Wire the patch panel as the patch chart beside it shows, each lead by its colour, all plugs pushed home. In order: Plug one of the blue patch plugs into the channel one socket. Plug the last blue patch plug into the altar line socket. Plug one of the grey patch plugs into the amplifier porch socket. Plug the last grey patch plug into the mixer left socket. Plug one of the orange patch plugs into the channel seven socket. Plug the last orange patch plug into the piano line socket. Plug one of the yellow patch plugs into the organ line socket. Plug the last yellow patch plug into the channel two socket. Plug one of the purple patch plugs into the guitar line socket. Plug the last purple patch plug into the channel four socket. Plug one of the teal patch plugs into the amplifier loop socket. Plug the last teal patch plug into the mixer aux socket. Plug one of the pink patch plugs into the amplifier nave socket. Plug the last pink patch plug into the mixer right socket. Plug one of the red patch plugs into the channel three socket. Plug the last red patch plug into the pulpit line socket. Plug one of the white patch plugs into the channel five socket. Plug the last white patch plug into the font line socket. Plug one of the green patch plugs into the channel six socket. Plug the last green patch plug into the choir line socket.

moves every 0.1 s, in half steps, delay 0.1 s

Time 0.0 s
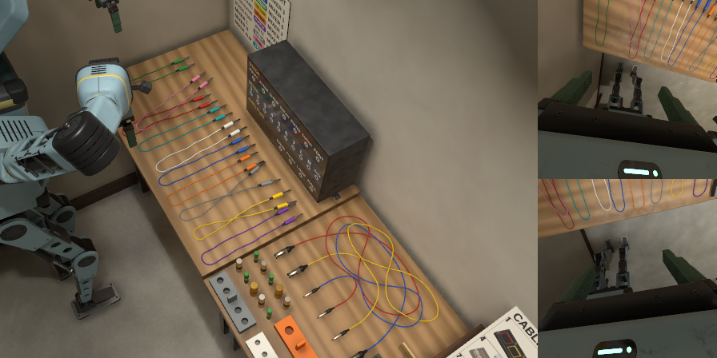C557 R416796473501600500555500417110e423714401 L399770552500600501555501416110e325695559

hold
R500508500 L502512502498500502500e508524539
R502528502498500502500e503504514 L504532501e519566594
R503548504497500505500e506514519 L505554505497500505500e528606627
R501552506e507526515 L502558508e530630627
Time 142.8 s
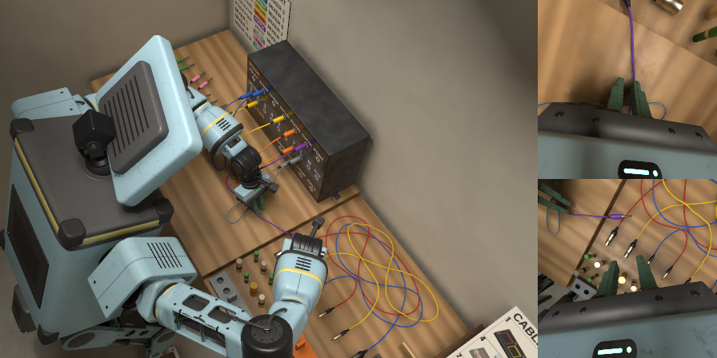C557 R540842404509593537597500477030e510760318 L510876457523594474427500432019e438801520

L471488530472500473500
L480494522478500480500
L490496510488500490500
L496500503
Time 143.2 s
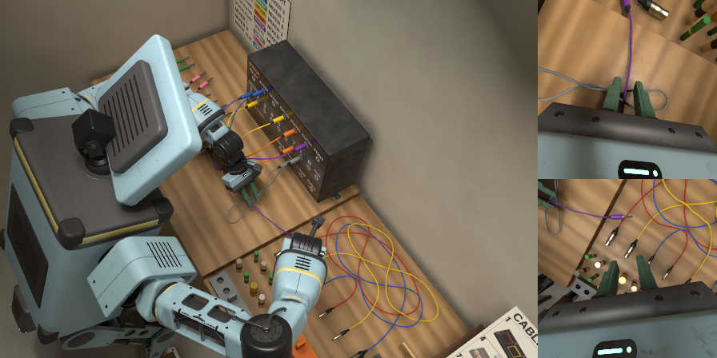C557 R540842404509593537597500477030e510760318 L505873463539583459427500432022e425805531

hold
hold
hold
L500500500500500502497
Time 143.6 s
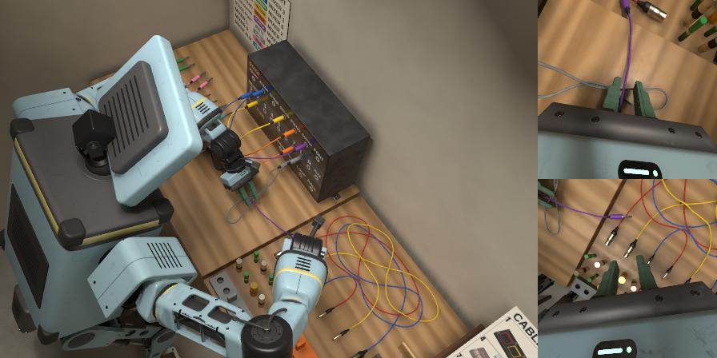C557 R540842404509593537597500477030e510760318 L505873463539582458427500432022e424805531

L503504504508502509500e518484490
L507506505517506515495
L509510506525508522500
L508514509527508525500
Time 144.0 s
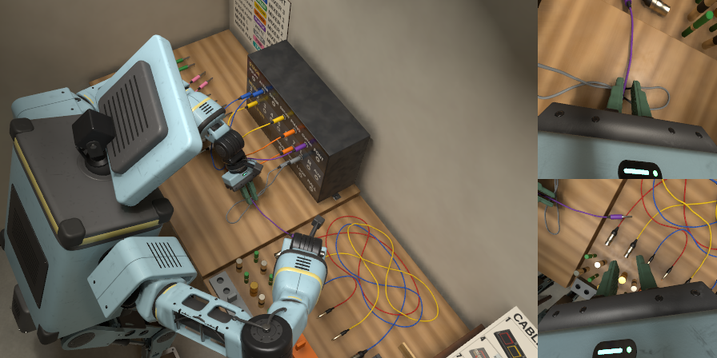C557 R540842404509593537597500477030e510759318 L506874464531588464425500434014e431802526

L506522507522506518500
L503528504512502510500
L500520502
hold
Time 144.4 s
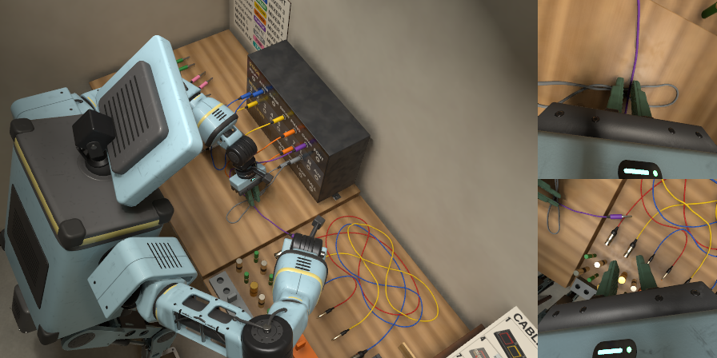C557 R540842404509593536597500477030e510760318 L507879465519595475423499436014e437802521

hold
hold
L500504500
L500508500
L498512500
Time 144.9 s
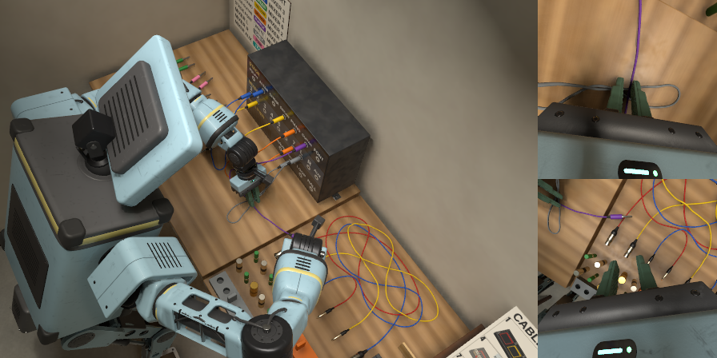C557 R540842404509593537597500477030e510759318 L507879465520595476423500436014e436802521

L498512500
L500500500
hold
hold
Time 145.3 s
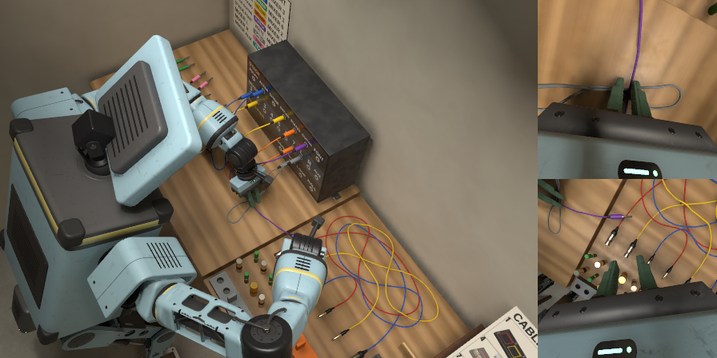C557 R540842404509593537597500477030e510760318 L507880465520595476423500436014e436802521

hold
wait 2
L500502500500500500486
hold
hold
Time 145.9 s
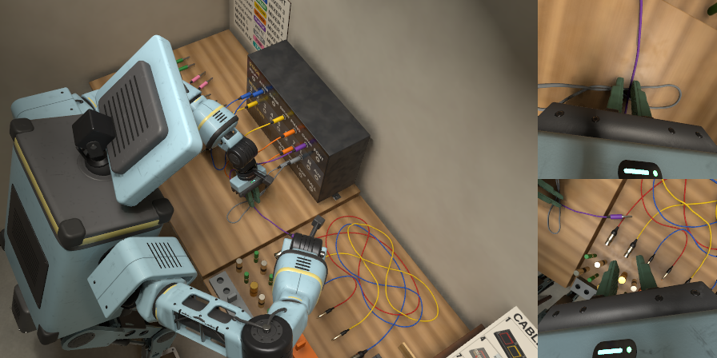C557 R540842404509593537597500477030e510760318 L507880465520595476423500436013e436802521

hold
hold
hold
L498502500500500500513
hold
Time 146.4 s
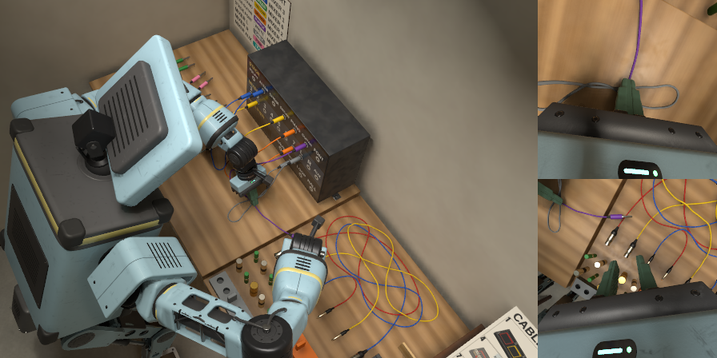C557 R540842404509593537597500477030e510760318 L507880465520595476423500436000e436802521

hold
hold
L500494500
L500474500
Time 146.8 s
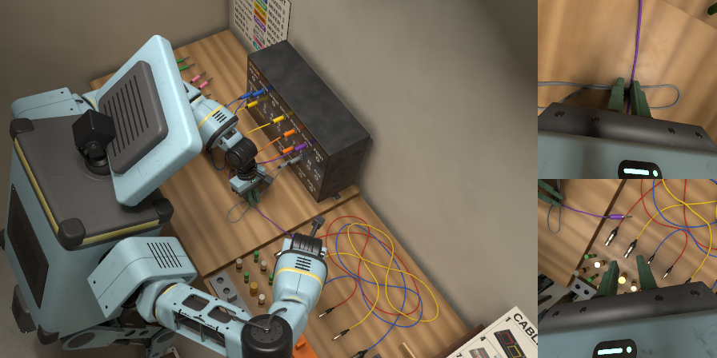C557 R540842404509593537597500477030e510760318 L507880465520595476423500436013e436802521

L507460493500496498500
L522462477495490495503
L535476462491482494506
L547492450490476490500
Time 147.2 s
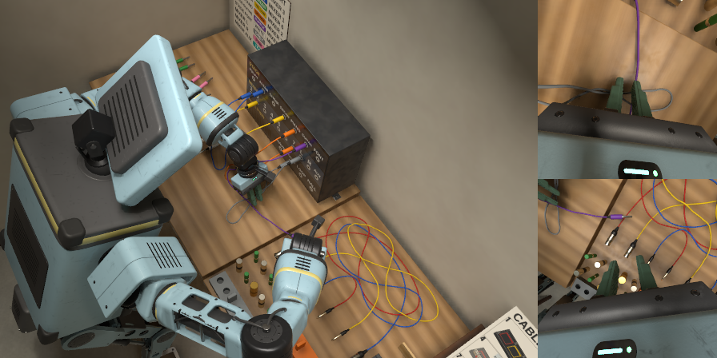C557 R540842404509593537597500477030e510759318 L511872461524593474428499431019e438800520

L554502442489472486504e527510462
L554506442489470486500
L554506442489470486504
L553506440491472484500
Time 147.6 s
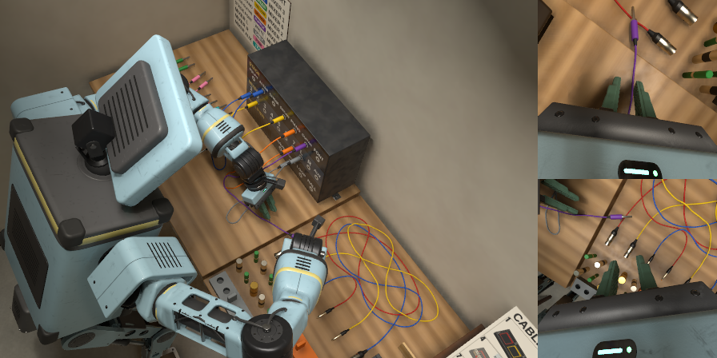C557 R540842404509593537597500477030e510759318 L522873448539588473444499417027e444803511

L552504445493472483503
L545506452493476485500
L534504465496482489500e517512462
L517502482
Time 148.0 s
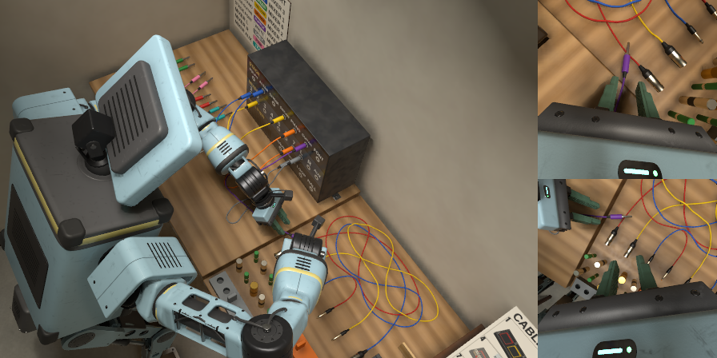C557 R540842404509593536597500477030e510759318 L532874438552583477459500409030e448808501

hold
hold
hold
L516510499500500502496
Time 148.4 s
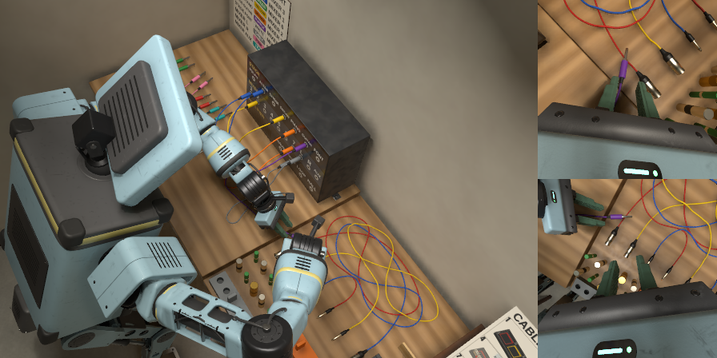C557 R540842404509593537597500477030e510759318 L532874437552582477460500408030e449807500

L534520495501498504492
L539524492501500506500
L538522494503500504500
L522514498502500502500
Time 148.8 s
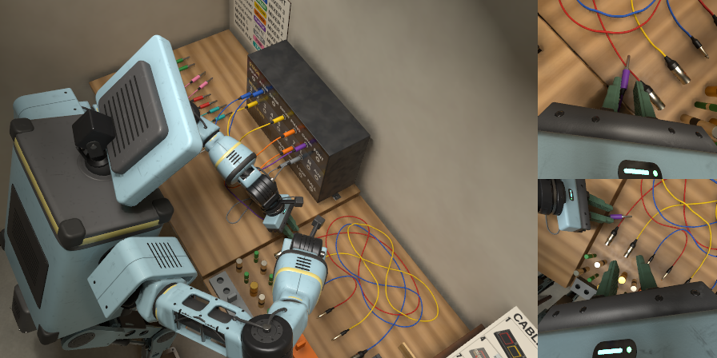C557 R540842404509593537597500477030e510759318 L540879436550584479460500408022e452810491

L508504500
L500500502
hold
L500502500
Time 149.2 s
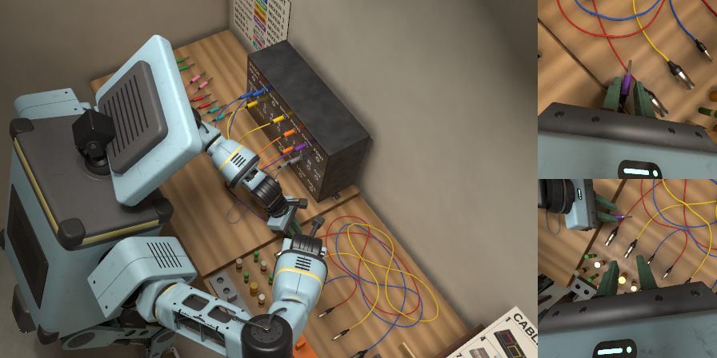C557 R540842404509593537597500477030e510759318 L541879436550584479460500408022e452811489

L502508500
L502514498
L502518498
L502518500
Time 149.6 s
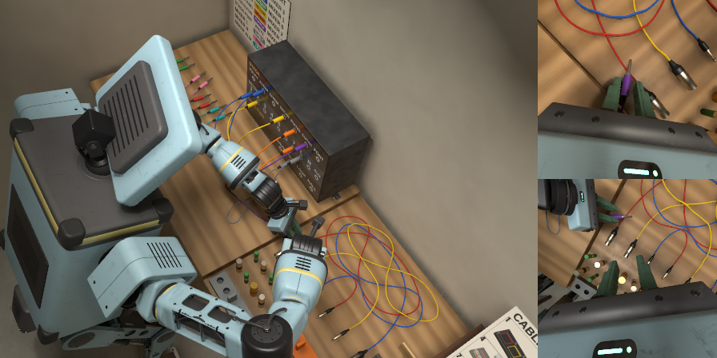C557 R540842404509593537597500477030e510759318 L541881436550584479461500408022e452812488

L502518500
L502518500
L502512500500500502500
hold
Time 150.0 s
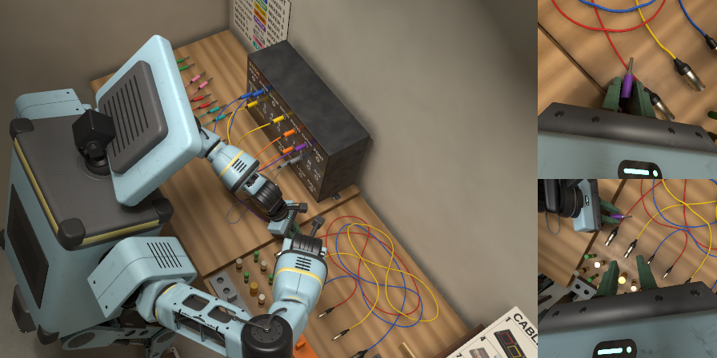C557 R540842404509593537597500477030e510759318 L542885436549585479460500408022e452814485

hold
L500500500500500500478
hold
hold
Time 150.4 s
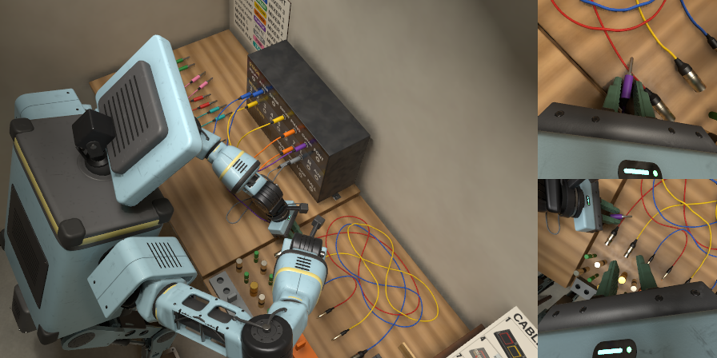C557 R540842404509593537597500477030e510759318 L542885436549585479461500408014e452814485

hold
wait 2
L498476498
L491450494e506466527
L474434485e504454540
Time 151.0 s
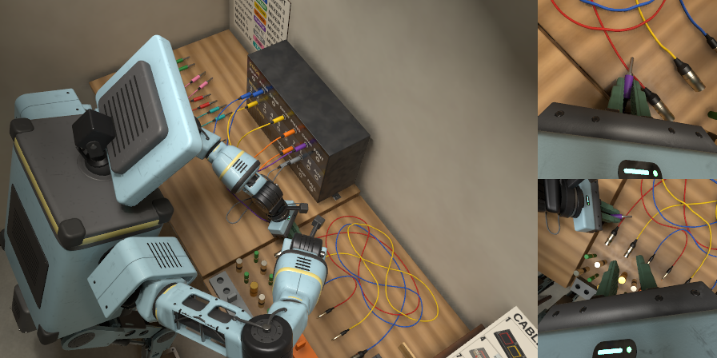C557 R540842404509593537597500477030e510760318 L541882436549585479461500408013e452811488

L454432473e500454543
L441430469500498502500
L429430473501494506500
L411434483505490515500
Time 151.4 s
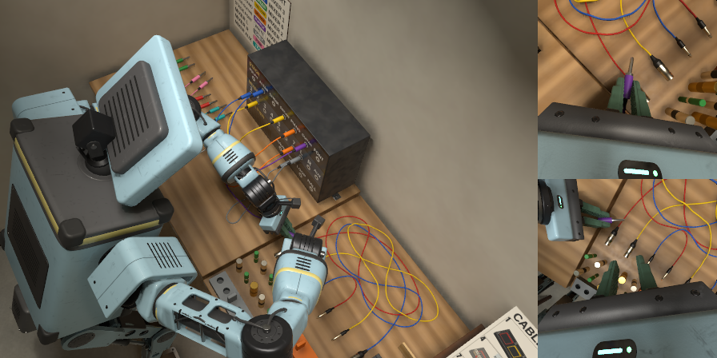C557 R540842404509593537597500477030e510760318 L531867430549585480462500408013e452801497

L397436496506484521500e496444531
L389440514507478523500e491444535
L388448531507474525500e484452542
L395456554504470522500e474462552
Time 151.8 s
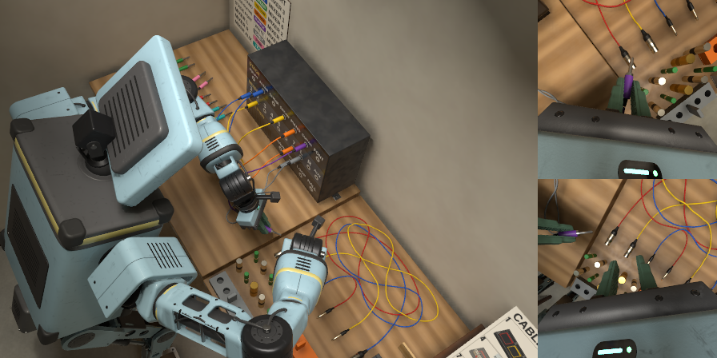C557 R540841404509593537597500477030e510759318 L509854431539592490474500403013e450790505

L401468575504466518500e460472567
L410474592500462512500e448476576
L418482598500462510500e440484577
L431486593501466506500e439488571
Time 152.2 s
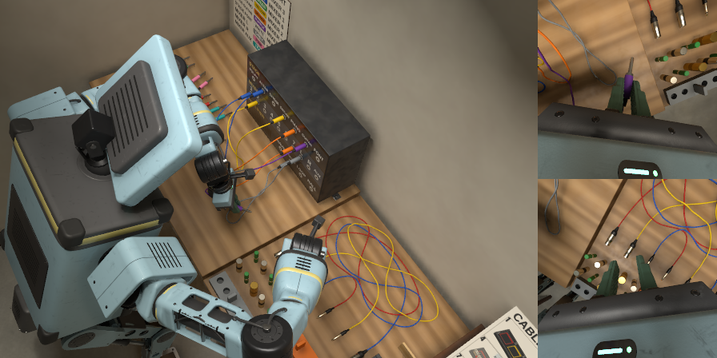C557 R540842404509593537597500477030e510759318 L488847448530595499499500400013e439785521

L444490587501468504500e439492563
L448494594500466502500e429492563
L450492608502464498500
L459496619502464491500
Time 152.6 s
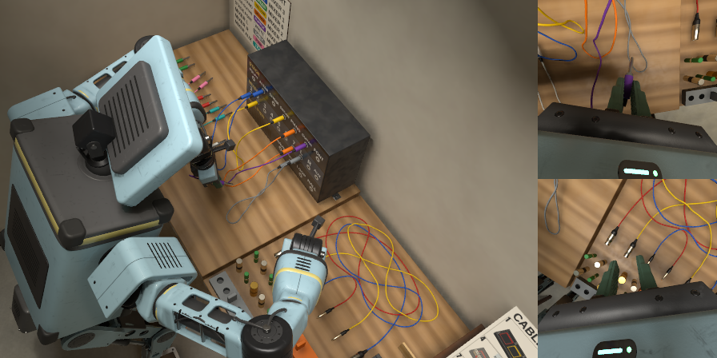C557 R540842404509593537597500477030e510760318 L476845468528596507524500403013e423783535

L474500622505466487500
L508506619513472475500e420506539
L543512610520478465500e446512523
L568516596523486461500e472522512
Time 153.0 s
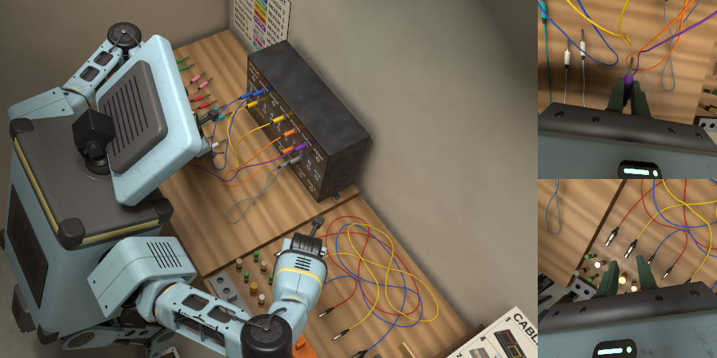C557 R540842404509593537597500477030e510759318 L473845491537591518544500410013e408784543

L583518585523490461500e491530504
L581516569518494470500e505526497
L574512554512496479500e515518493
L570514545506498489500e521512492
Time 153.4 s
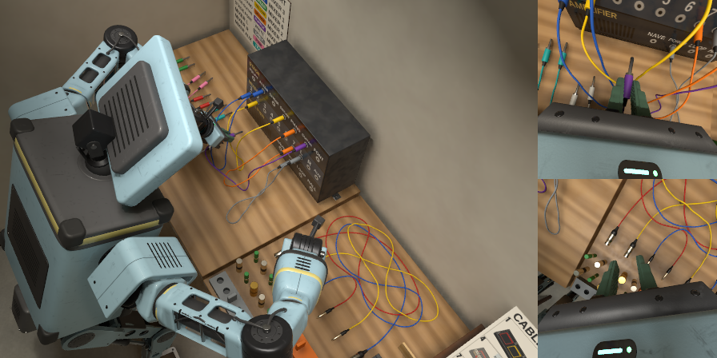C557 R540841404509593537597500477030e510759318 L490848511557574535552500415013e405790544

L568514541503498495500e526508489
L562510536e526506489
L553510530e524506489
L534508518500500500500e519504492
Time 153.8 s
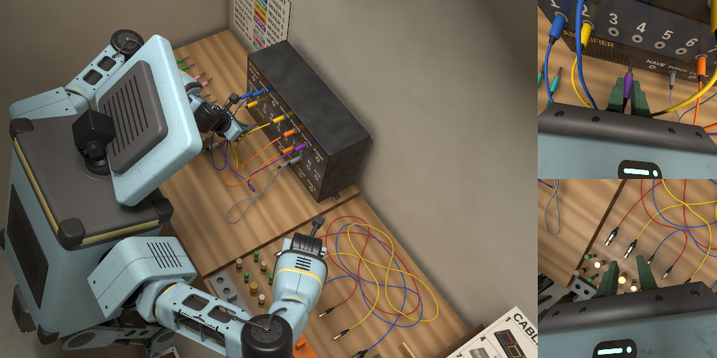C557 R540842404509593537597500477030e510759318 L502851519559572538554500416013e409791542

hold
hold
hold
hold
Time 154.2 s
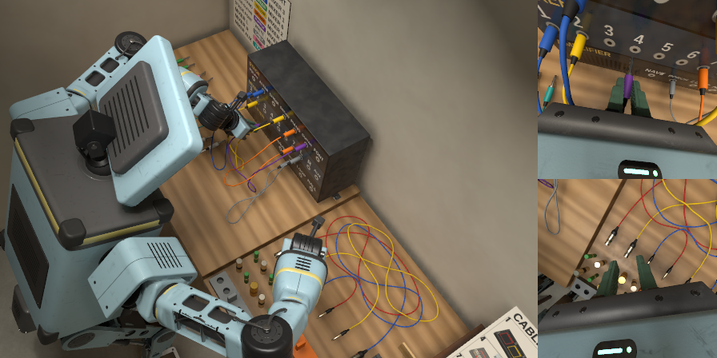C557 R540842404509593537597500477030e510760318 L507852521559571538554500416013e411792541

L504500501
L509500504500502500500
L514500507
L516500511
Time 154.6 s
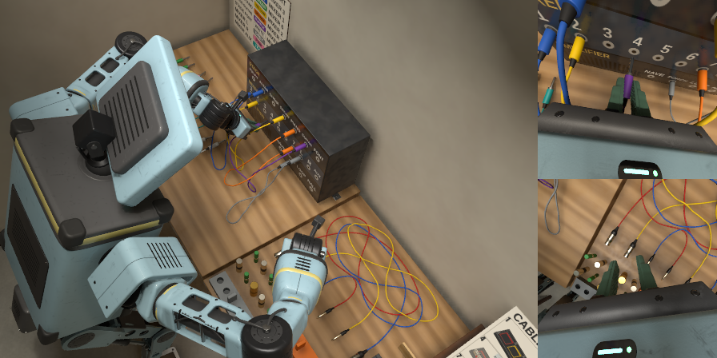C557 R540842404509593537597500477030e510760318 L508852522559571537553500415013e412792541

L518500511
L518500511
L521500514
L524500518
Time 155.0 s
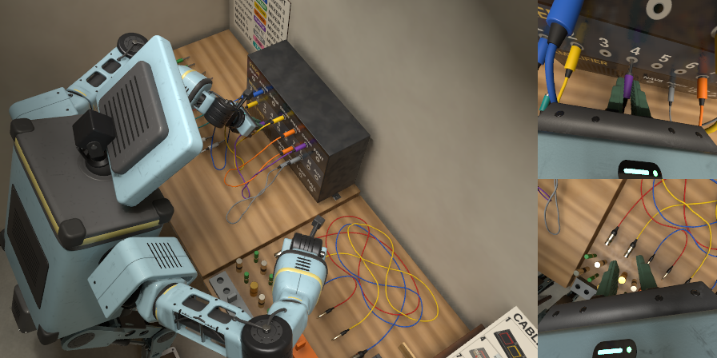C557 R540842404509593537597500477030e510760318 L512852524559572536553500415013e414792540

L517500513
hold
hold
hold
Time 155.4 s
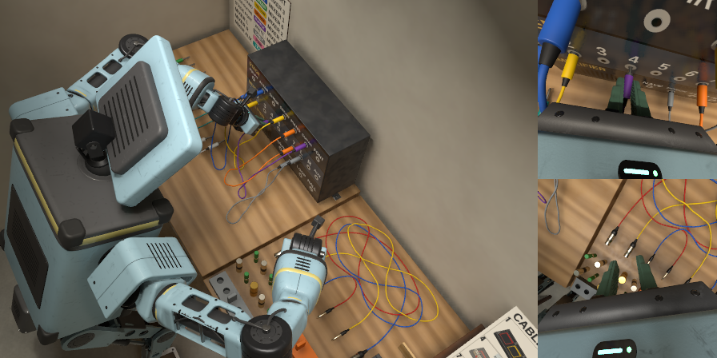C557 R540842404509593537597500477030e510760318 L514852525559572537553500415013e415792539

hold
hold
L500500500500500500500
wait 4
L502500500500500500510
L502500500500500500508
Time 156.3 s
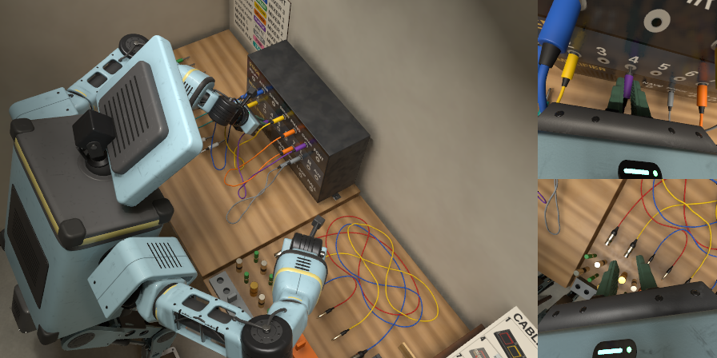C557 R540842404509593537597500477030e510760318 L514852525559572536553500415013e415792539

hold
hold
L496498501503500495500
L494494499506500491500
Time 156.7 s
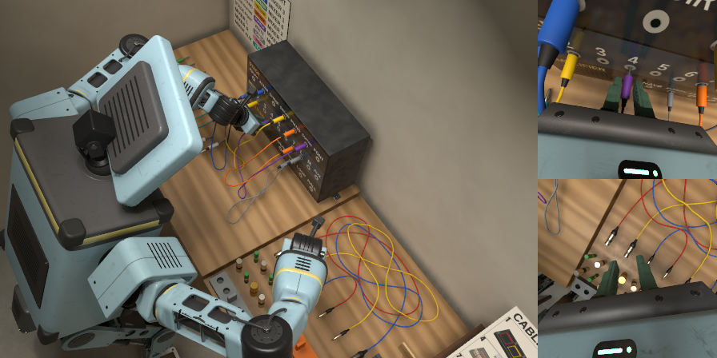C557 R540842404509593537597500477030e510760318 L514852525560572537552500415021e415793540

L494494499506498489479
L498496498
hold
L498498502502500500500
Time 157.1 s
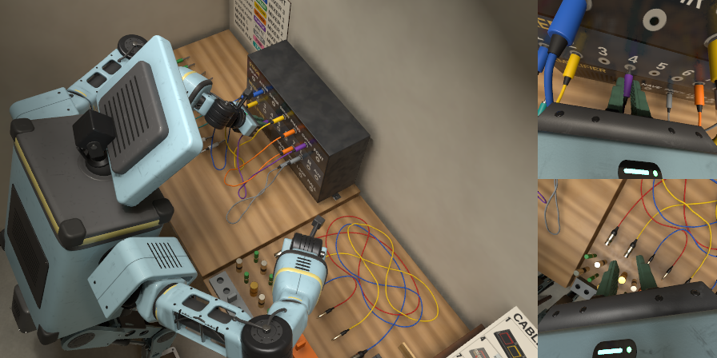C557 R540842404509593537597500477030e510760318 L514851525564567539553499415012e413794540

hold
hold
hold
L503498504
L507498507
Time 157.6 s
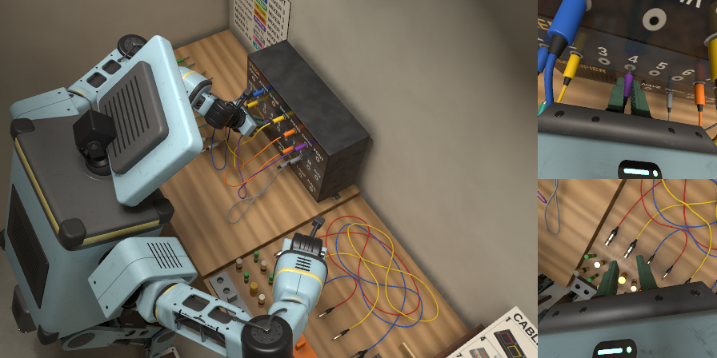C557 R540842404509593537597500477030e510760318 L513851525564567539552500415012e413794540

L512498510
L515498511
L515500513
L515500513
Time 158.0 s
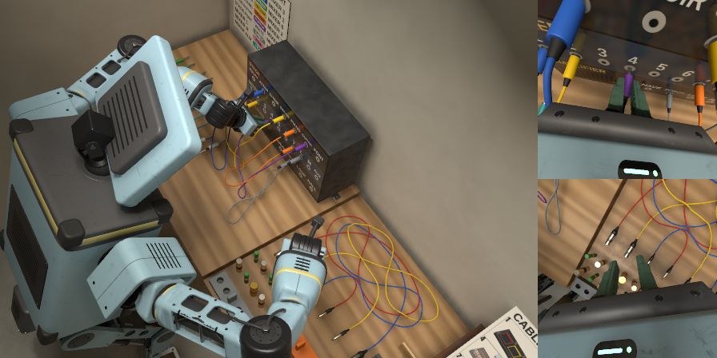C557 R540841404509593537597500477030e510760318 L514851525563567539552500415012e414794540

L517500515
L515498513
L513498512
L513498512
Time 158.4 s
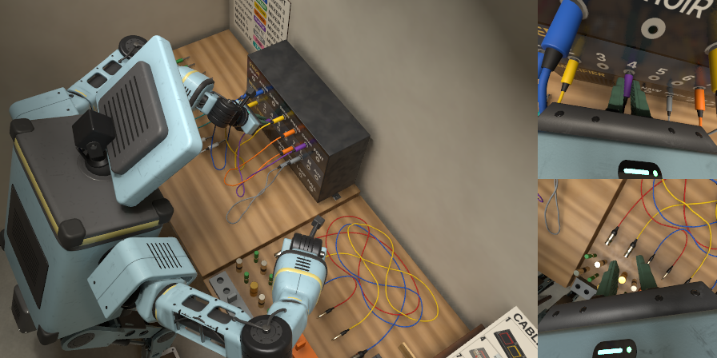C557 R540842404509593537597500477030e510760318 L516851526563567539552500415012e414794540

L515498513
L515498513
hold
hold
L506498507
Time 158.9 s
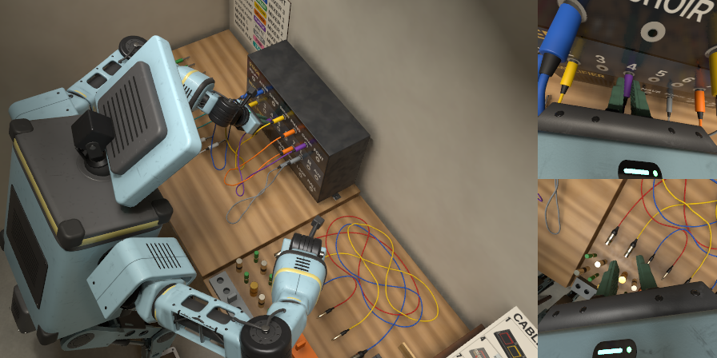C557 R540841404509593537597500477030e510760318 L516851526563567539552500415012e415794539

L501498504
hold
L501498504
hold
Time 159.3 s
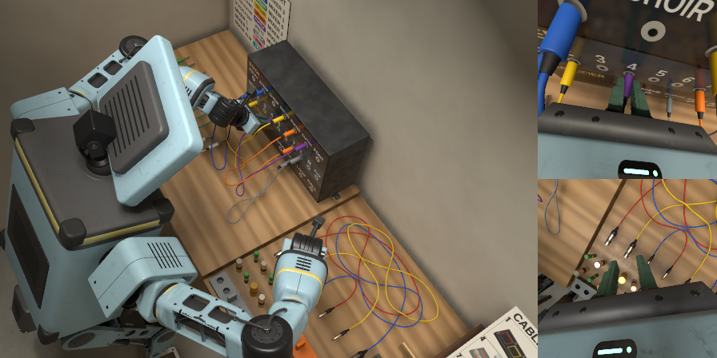C557 R540842404509593537597500477030e510760318 L516851526564567539552500415012e415794539

hold
L501498504502498500517
hold
hold
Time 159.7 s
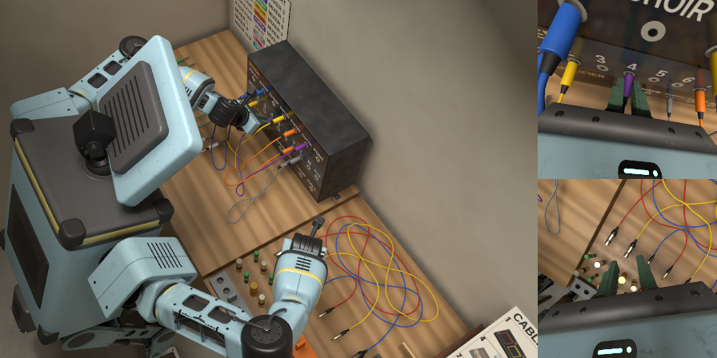C557 R540842404509593537597500477030e510760318 L516850527563566540553500415028e415794539

hold
L497498496
L481482487
L463464479498500500500
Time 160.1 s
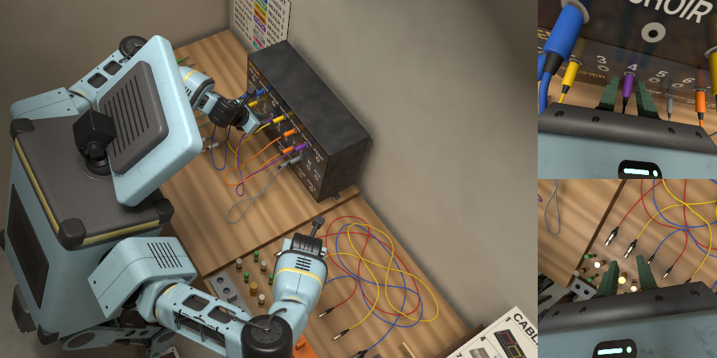C557 R540842404509593537597500477030e510760318 L515849526563566540553500415029e414793540

L436462468494500509500e467470519
L412472461487500519500e459464520
L395488456481500528500e457468519
L385502456477500537500e455476517
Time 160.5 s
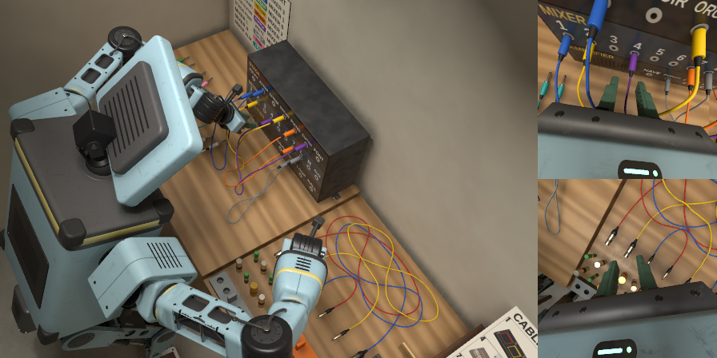C557 R540842404509593537597500477030e510760317 L497843518555576534553500415029e405787544

L380512459475500540500e452484516
L377516468477498539500e446488517
L376526492478498535500e432496516
L381530516482498530500
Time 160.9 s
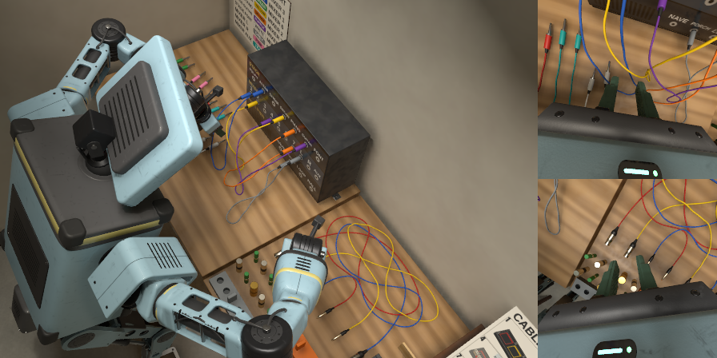C557 R540842404508593537597500477030e510760318 L474846512534591522553500415029e397785547

L402534540486498521500
L428536557492498512500
L452536575498498502500
L469536588503498495500
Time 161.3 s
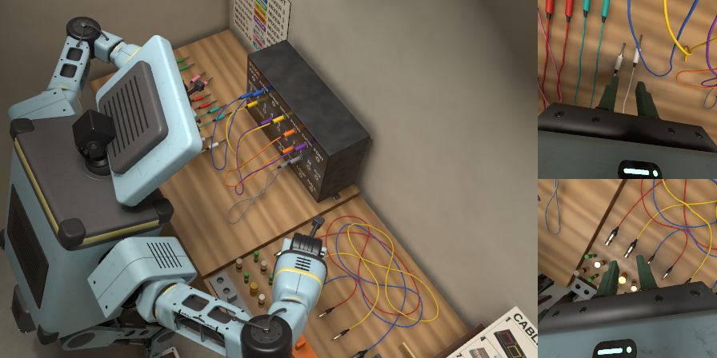C557 R540842404509593537597500477030e510760318 L455854524523596515555500416029e374787549

L502534600509498486500
L535528605516498478500e481510498
L569520598521498471500e513506502
L588518584522500469500
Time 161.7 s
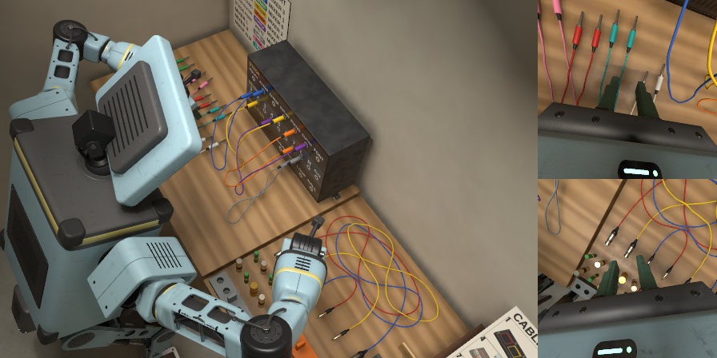C557 R540841404509593537597500477030e510760318 L458859543533591523556500417029e367789549

L584532563517500474500
L564548546513500481500
L540558529
L523558514
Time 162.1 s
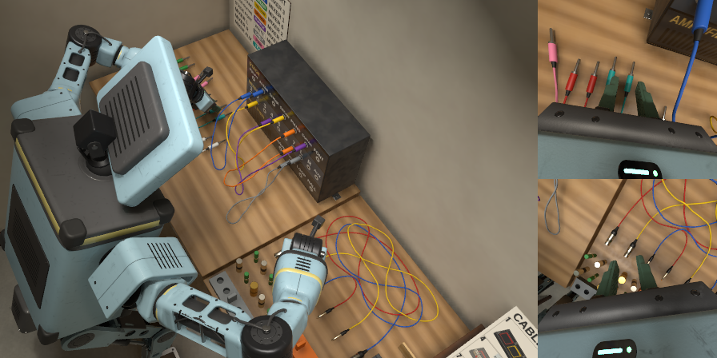C557 R540842404509593536597500477030e510760317 L475869556548582532556500417029e377796549

L511536504
hold
L502500500
hold
L502500500500500500495
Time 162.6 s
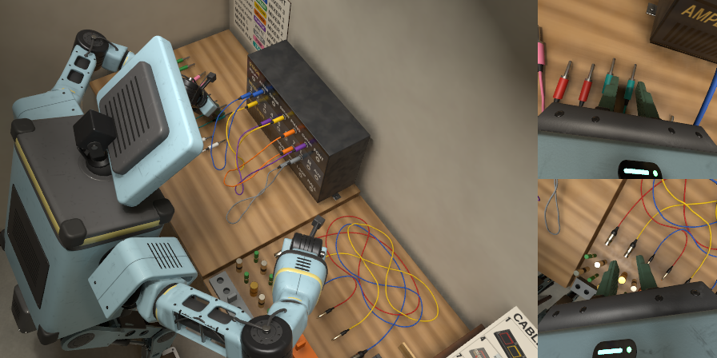C557 R540842404509593537597500477030e510760317 L476874557548581533556500417029e379798549

L500502498503500495500
L499504494506502491500
L498506492508504488500
L501506494508504488500
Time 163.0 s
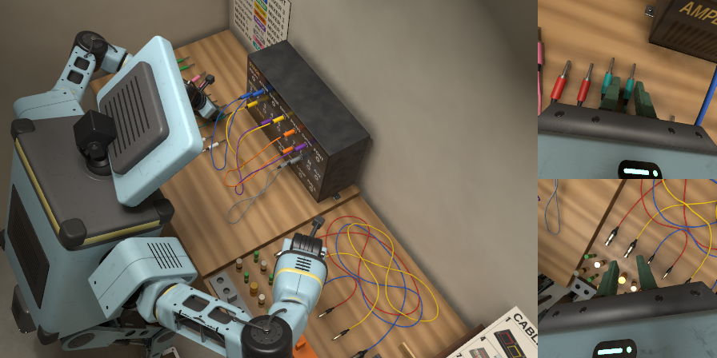C557 R540842404509593537597500477030e510760317 L476875556552578534555500417024e378799548

L499508494508504488500
L500506492508504488500
L500504492507504486500
L499506494506502491500e495506497
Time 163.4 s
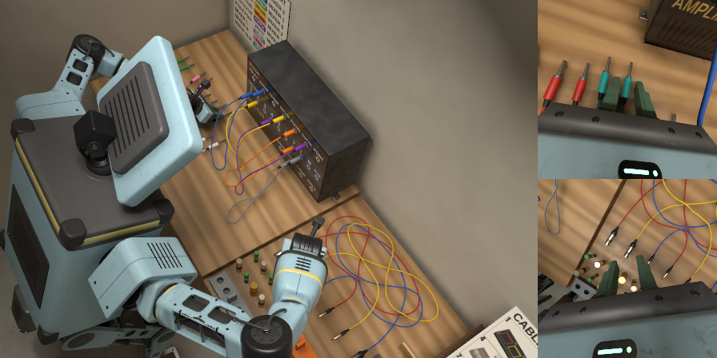C557 R540842404509593537597500477030e510760317 L476876554561570537552500415024e375803548

L498510498
L502510500
L500516500
L500510500
